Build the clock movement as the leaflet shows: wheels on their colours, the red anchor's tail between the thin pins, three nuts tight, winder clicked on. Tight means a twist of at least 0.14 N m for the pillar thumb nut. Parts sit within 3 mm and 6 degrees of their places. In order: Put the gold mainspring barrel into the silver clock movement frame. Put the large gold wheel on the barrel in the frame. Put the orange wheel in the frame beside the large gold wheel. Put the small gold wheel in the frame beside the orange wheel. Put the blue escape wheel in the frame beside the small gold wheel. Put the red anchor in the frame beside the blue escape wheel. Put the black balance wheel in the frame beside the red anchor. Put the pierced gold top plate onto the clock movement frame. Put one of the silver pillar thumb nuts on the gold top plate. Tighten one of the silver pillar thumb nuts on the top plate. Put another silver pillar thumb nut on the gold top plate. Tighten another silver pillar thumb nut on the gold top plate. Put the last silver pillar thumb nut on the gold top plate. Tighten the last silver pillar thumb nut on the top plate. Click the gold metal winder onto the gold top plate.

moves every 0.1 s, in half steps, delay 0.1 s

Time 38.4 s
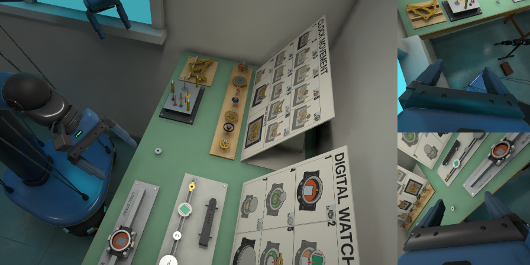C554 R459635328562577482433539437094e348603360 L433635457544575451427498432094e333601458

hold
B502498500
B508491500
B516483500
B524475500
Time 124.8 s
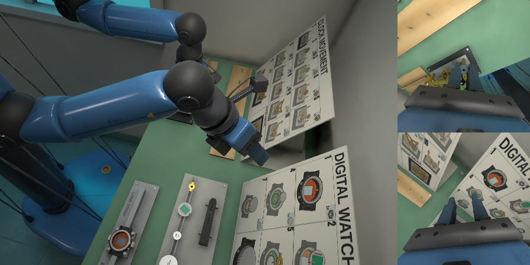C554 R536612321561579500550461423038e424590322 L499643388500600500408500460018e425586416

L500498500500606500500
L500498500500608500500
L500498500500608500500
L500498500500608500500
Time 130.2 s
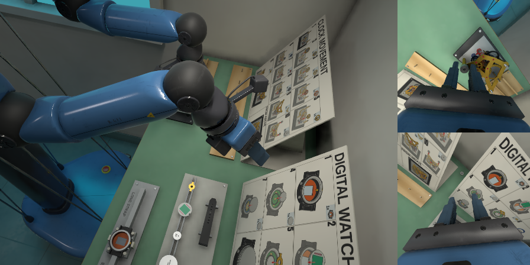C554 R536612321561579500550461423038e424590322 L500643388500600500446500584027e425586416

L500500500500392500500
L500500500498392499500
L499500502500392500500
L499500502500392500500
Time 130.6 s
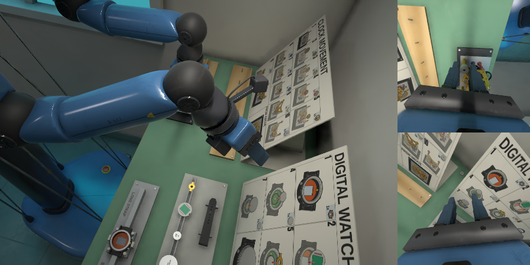C554 R536612321561579500550461423038e424590322 L500643388500600500402500518027e425586416

L500498500500392500500
L498498499500398500473
L500498500500422500500
L500500500500452500500
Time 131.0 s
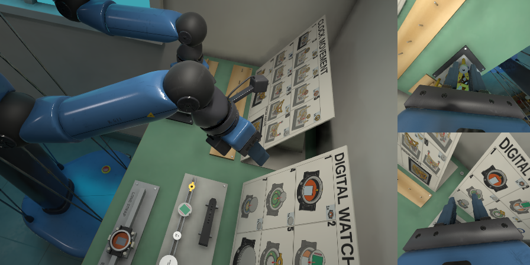C554 R536612321561579500550461423038e424590322 L500643388500600500414500448020e425586416

L500500500500476500500
hold
hold
hold
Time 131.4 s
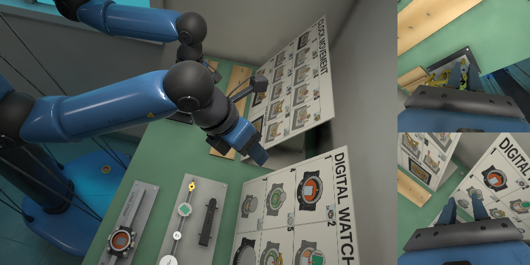C554 R536612321561579500550461423038e424590322 L500643388500600500420500440019e425586416

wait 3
L498502499
hold
hold
L498502499500546500500
L498502499500592500500
L500502500500608500500
L500502500500610500500
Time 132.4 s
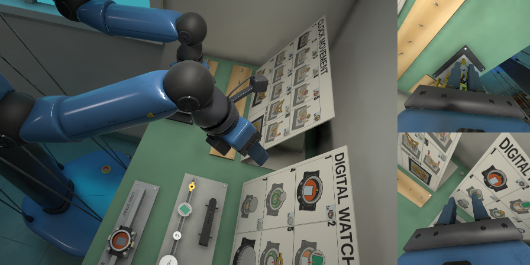C554 R536612321561579500550461423038e424590322 L499643388500600500402500479019e425586416

L500502500500608500500
L500502500500608500500
L500502500500610500500
L500502500500610500500
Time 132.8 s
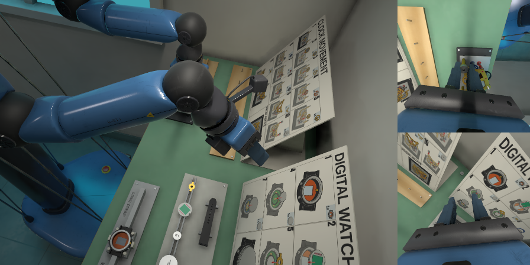C554 R536612321561579500550461423038e424590322 L499643388500600500418500558019e425586416

L501502498500608500500
L501502498500608500500
L501502498500610500500
L501502498500610500500
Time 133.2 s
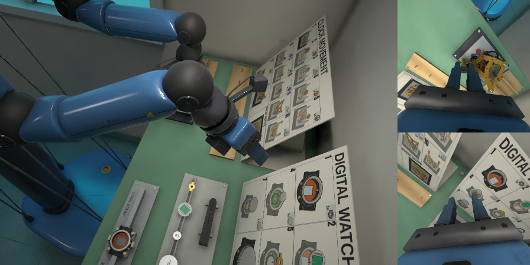C554 R536612321561579500550461423038e424590322 L499643388500600500487500599019e425586416

L501502498500610500500
L501502498500610500500
L502502497500608500500
L502502497500608500500
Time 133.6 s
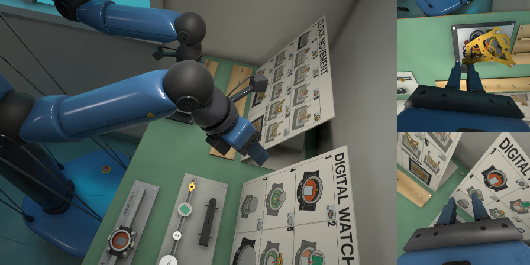C554 R536612321561579500550461423038e424590322 L499643388500600500571500570019e425586416

L502502497500610500500
L501502496500610500500
L501502496499610502500
L501502496499608502500
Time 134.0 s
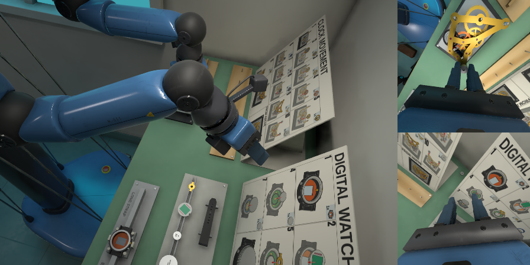C554 R536612321561579500550461423038e424590322 L499643388500600501600500495019e425586416

L501502496500608500500
L500502497498610499500
L500502497499610502500
L498502496500610500500
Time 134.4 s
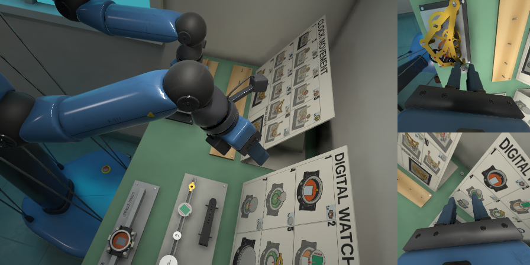C554 R536612321561579500550461423038e424590322 L500643388500600500564500423019e425586416

L498502496500608500500
L498502496499604502510
L498502496499580502507
L498502499500548500500
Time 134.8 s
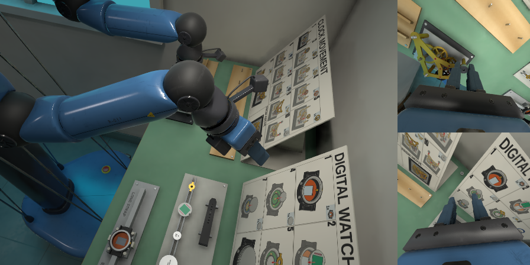C554 R536612321561579500550461423038e424590322 L500643388500600500502500400021e425586416

L500500500500524500500
hold
hold
hold
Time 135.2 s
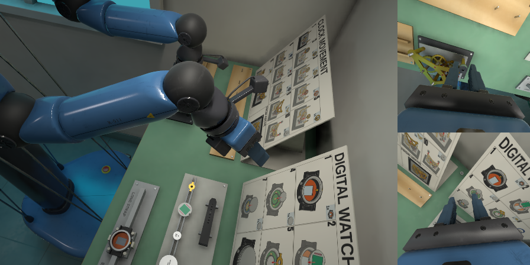C554 R536612321561579500550461423038e424590322 L500643388500600500486500401026e425586416

hold
hold
L498500499
hold
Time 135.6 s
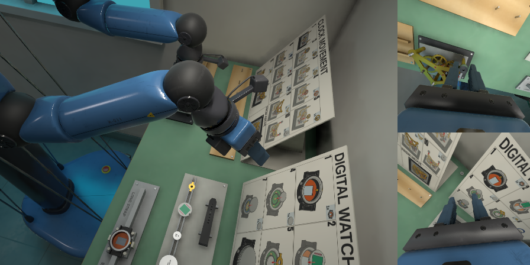C554 R536612321561579500550461423038e424590322 L499643388500600500486500401026e425586416

hold
L500500500500454500500
L500500500500408500500
L500498500500392500500
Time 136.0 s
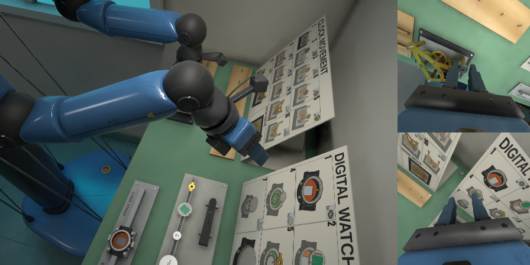C554 R536612321561579500550461423038e424590322 L499643388500600500530500405026e425586416

L500498500500392500500
L500500500500392500500
L500500500500392500500
L500500500500392500500
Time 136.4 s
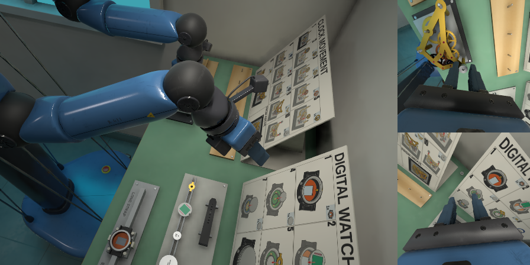C554 R536612321561579500550461423038e424590322 L500643388500600500586500448026e425586416

L500500500500392500500
L499500502500390500500
L499500502500390500500
L500498500500392500500
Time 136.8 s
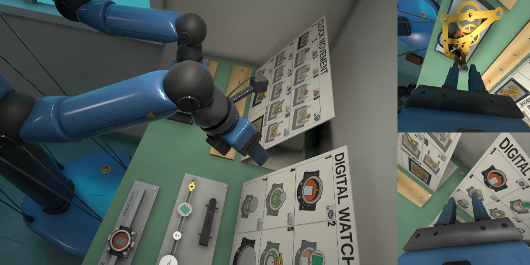C554 R536612321561579500550461423038e424590322 L500643388500600500592500538026e425586416

L498498499500392500500
L498500499500392500500
L500500500500392500500
L500500500500392500500
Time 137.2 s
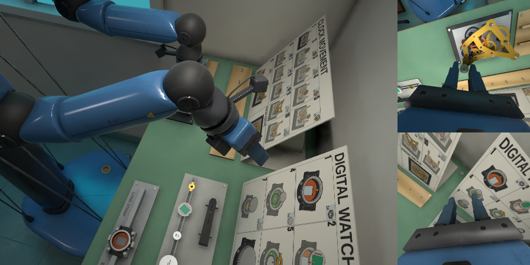C554 R536612321561579500550461423038e424590322 L499643388500600500544500590026e425586416

L500500500500390500500
L500500500500390500500
L500498500500392500500
L500498500500392500500
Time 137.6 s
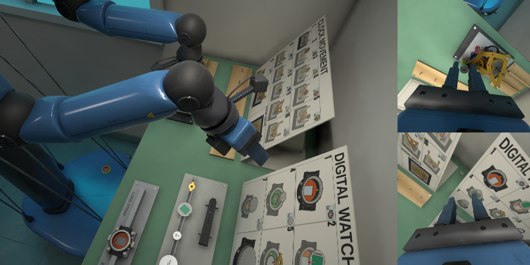C554 R536612321561579500550461423038e424590322 L500643388500600500454500589026e425586416

L500498500500392500500
L500500500500392500500
L500500500498392499500
L500500500498390499500
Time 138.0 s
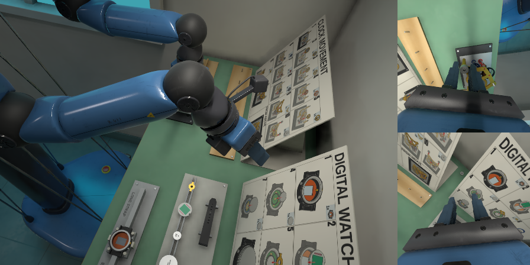C554 R536612321561579500550461423038e424590322 L500643388500600500407500536026e425586416

L497500500500396500474
L497500500500422500500
L500498500500452500500
L500498500500476500500
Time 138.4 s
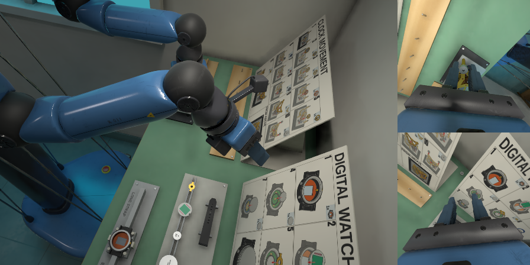C554 R536612321561579500550461423038e424590322 L499643388500600500403500478018e425586416

hold
hold
hold
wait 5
L500496500500546500500
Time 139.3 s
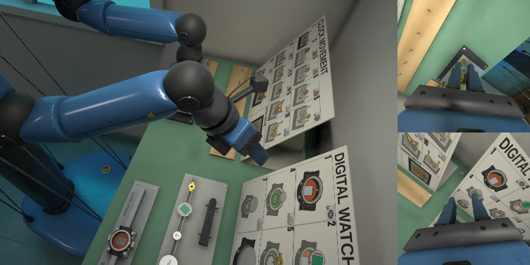C554 R536612321561579500550461423038e424590322 L499643388500600500403500475017e425586416

L500496500500592500500
L500496500500608500500
L500496500500608500500
L500496500500608500500
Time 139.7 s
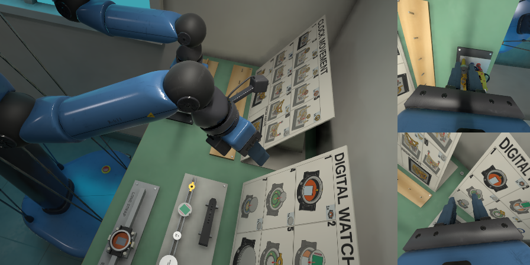C554 R536612321561579500550461423038e424590322 L499643388500600500412500548017e425586416

L500496500500608500500
L500496500500610500500
L501496498500608500500
L501496498500608500500
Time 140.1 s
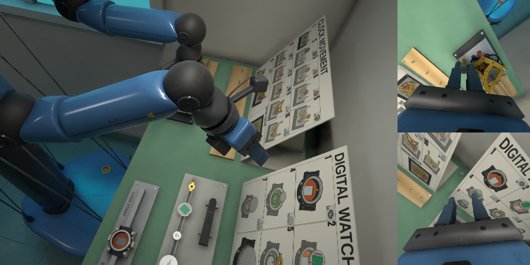C554 R536612321561579500550461423038e424590322 L499643388500600500476500597017e425586416

L501496498500610500500
L501496498500610500500
L501496498500608500500
L501496498500608500500
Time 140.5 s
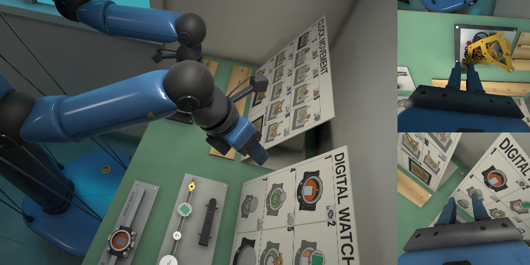C554 R536612321561579500550461423038e424590322 L499643388500600500555500584017e425586416

L501496498500610500500
L501496496500608500500
L501496496498608499500
L501496496498608499500
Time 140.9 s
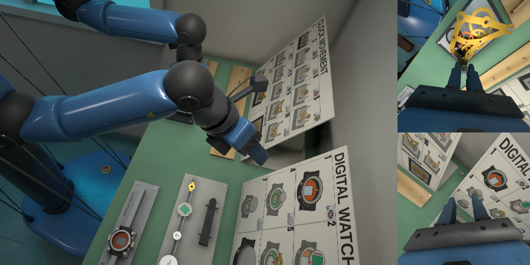C554 R536612322561579500550461423038e424590322 L499643388500600500600500506018e425586416

L500496497500610500500
L500496497500610500500
L498496496500610500500
L498496496500608500500
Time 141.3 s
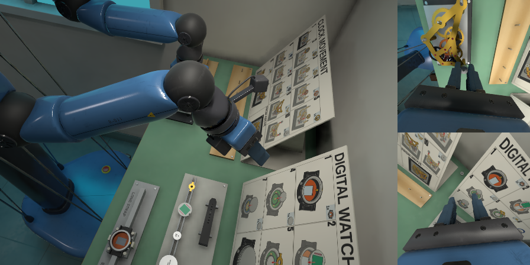C554 R536612321561579500550461423038e424590322 L500643388500600500578500438017e425586416

L498496496500608500500
L498496496500610500500
L498496496499604502510
L497496498499578502509
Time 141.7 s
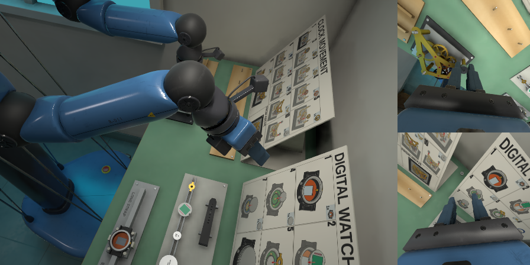C554 R536612321561579500550461423038e424590322 L500643388500600500509500400018e425586416

L497496498500548500500
L498498499500524500500
hold
L499502502
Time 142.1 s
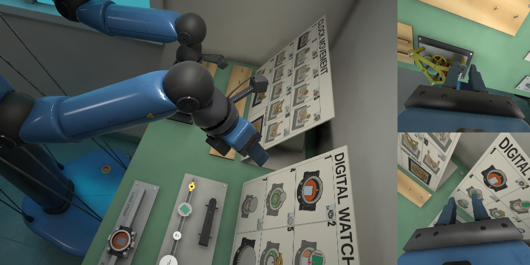C554 R536612321561579500550461423038e424590322 L500643388500600500486500401026e425586416

hold
hold
hold
hold
L500498500500454500500
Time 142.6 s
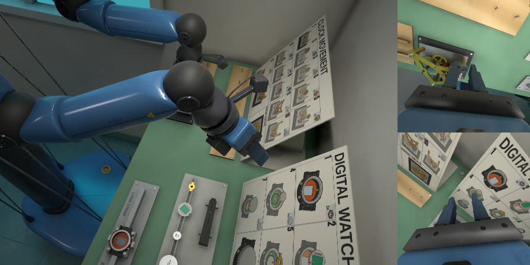C554 R536612321561579500550461423038e424590322 L499643388500600500486500401026e425586416

L500498500500408500500
L500500500500394500500
L500500500500392500500
L500500500500392500500
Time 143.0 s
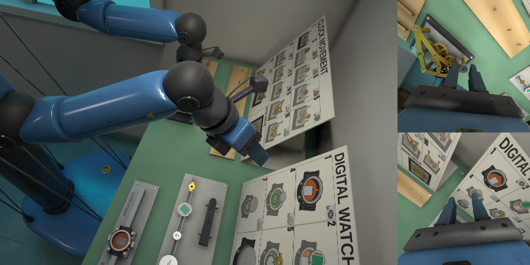C554 R536612321561579500550461423038e424590322 L499643388500600500549500413026e425586416

L498498499500392500500
L498498499500392500500
L500500500500392500500
L500500500500392500500
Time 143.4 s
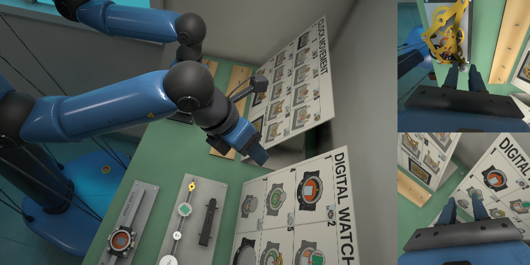C554 R536612321561579500550461423038e424590322 L499643388500600500599500487026e425586416

L500500500500392500500
L499500502500392500500
L499498502500392500500
L500498500500392500500
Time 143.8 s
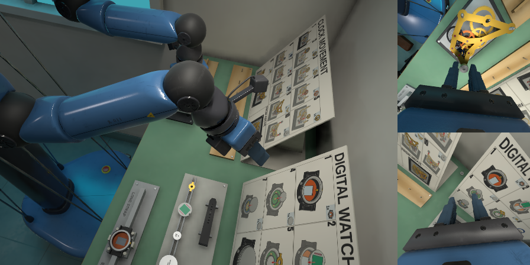C554 R536612321561579500550461423038e424590322 L499643388500600500583500555026e425586416

L500500500500392500500
L500500500499392502500
L500500500500392500500
L500498500500392500500
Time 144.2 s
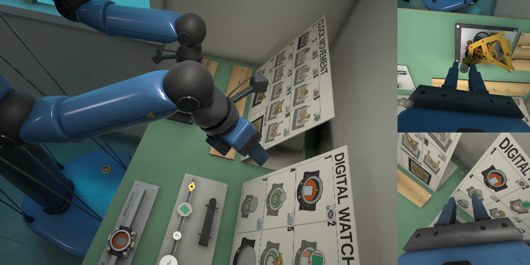C554 R536612321561579500550461423038e424590322 L500643388500600500516500599026e425586416

L498500499500392500500
L500500500500392500500
L500498500500392500500
L500498500498392499500
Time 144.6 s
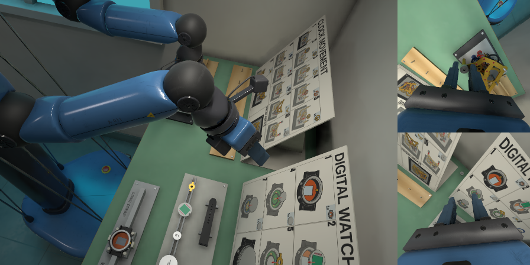C554 R536612321561579500550461423038e424590322 L499643388500600500431500572026e425586416

L500500500500392500500
L499500502500392500500
L500498500500390500500
L498500499500390500500
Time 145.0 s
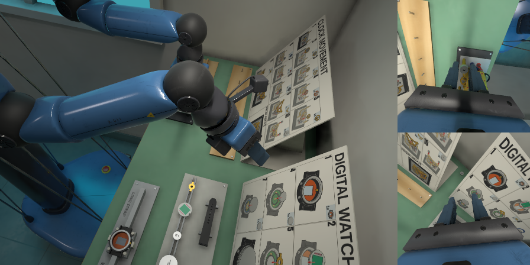C554 R536612321561579500550461423038e424590322 L499643388500600500400500498026e425586416

L498500499500396500474
L499500502500422500500
L500498500500452500500
L500500500500478500500
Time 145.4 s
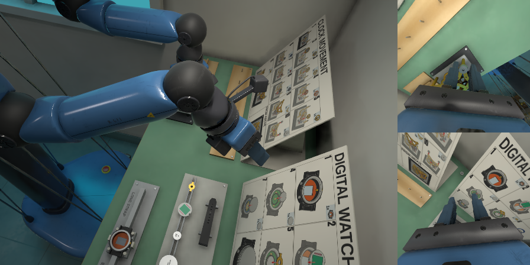C554 R536612321561579500550461423038e424590322 L499643388500600500419500442019e425586416

hold
hold
L498500499500500500500
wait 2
L498500499500546500500
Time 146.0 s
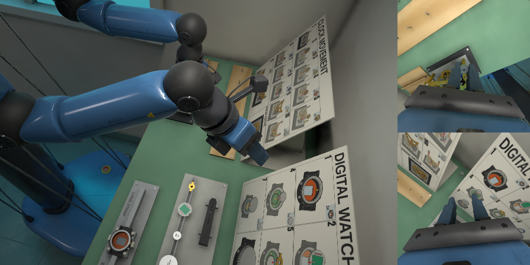C554 R536612321561579500550461423038e424590322 L500643388500600500420500440018e425586416

L498500499500592500500
L498500499500606500500
L498500499500606500500
L500500500500608500500
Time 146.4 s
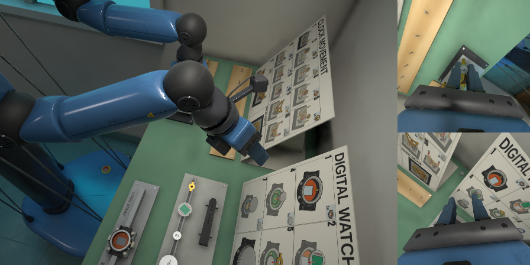C554 R536612321561579500550461423038e424590322 L499643388500600500400500510018e425586416

L500500500500608500500
L500500500500608500500
L500500500500608500500
L501500498500608500500
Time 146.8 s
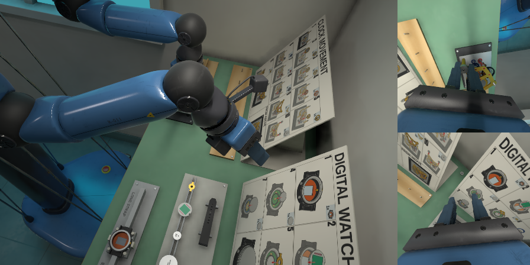C554 R536612321561579500550461423038e424590322 L499643388500600500440500580018e425586416

L501500498500608500500
L501500498500608500500
L501500498500608500500
L501500498500606500500
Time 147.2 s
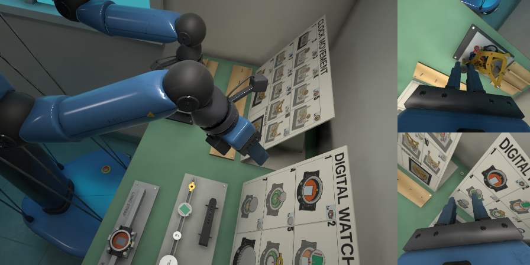C554 R536612321561579500550461423038e424590322 L499643388500600500507500600018e425586416

L501500498500606500500
L501500498500608500500
L500500497500608500500
L500500497500608500500
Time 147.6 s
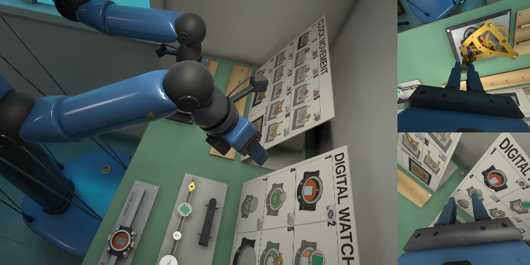C554 R536612321561579500550461423038e424590322 L499643388500600500577500563018e425586416

L500500497499608502500
L500500497499608502500
L500500497500604500500
L500500497500578500500
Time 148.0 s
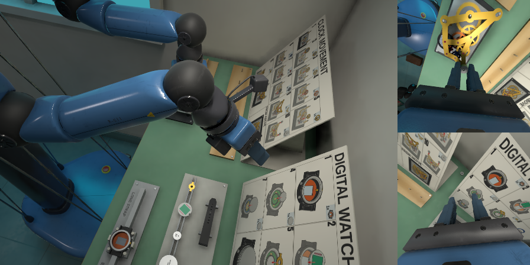C554 R536612321561579500550461423038e424590322 L499643388500600500598500478018e425586416

L500498497500550500500
L500498497500526500500
hold
hold
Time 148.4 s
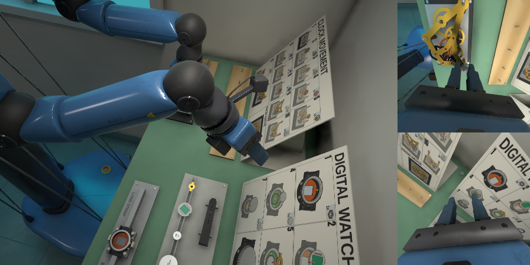C554 R536612321561579500550461423038e424590322 L499643388500600501590500457018e425586416

L500498497500502500510
L500498497500502500509
hold
hold
hold
